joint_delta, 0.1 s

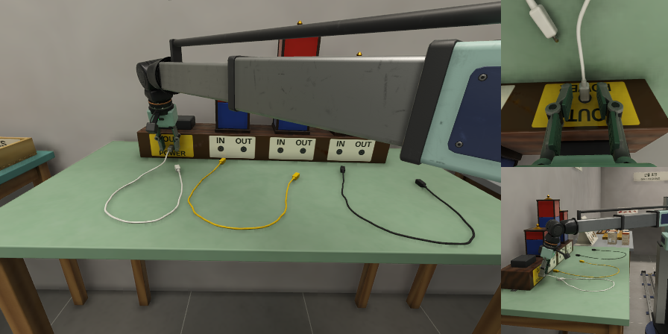R joints 49 89 236 247 -11 -76 42, 667 -780 54, 0 -29 -96, 100 0 0, 34. Torso joints 646. Camera 430 -9 310, -3 -92 -39, -100 2 3

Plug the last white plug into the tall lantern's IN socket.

R500502500500500498500500
